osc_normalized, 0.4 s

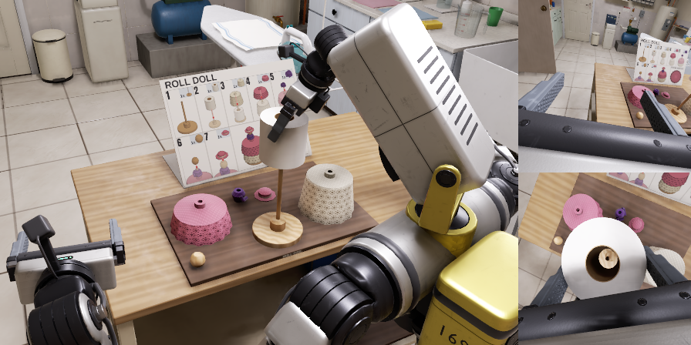R 448 -54 306, 40 16 -90, 38 -92 0, 97. L 348 452 333, 92 -36 -19, -37 -93 -4, 110. Camera -234 597 800, 64 -54 -55, -64 -77 2

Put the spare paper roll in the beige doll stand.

[-0.014, 0.024, -0.063, -0.006, -0.003, 0.013, -0.75, 0.000, 0.000, 0.000, 0.000, 0.000, 0.000, -1.00]
